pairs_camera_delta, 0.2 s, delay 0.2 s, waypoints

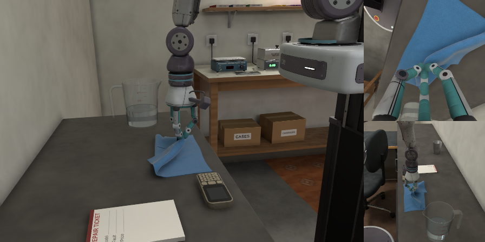R 0 33 768, 2 95 31, -99 6 -14, 0, tips 0 -7 124, 6 3 124, -5 3 124. Camera 318, -2 -95 -31

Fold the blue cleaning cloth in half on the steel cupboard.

position x=+13 y=+19 z=+5 rotation rx=+0.1 ry=+0.0 rz=+0.0 grip=+22 thumb thumb_x=+0 thumb_y=+13 thumb_z=-11 index index_x=-17 index_y=-10 index_z=-17 middle middle_x=+16 middle_y=-10 middle_z=-17
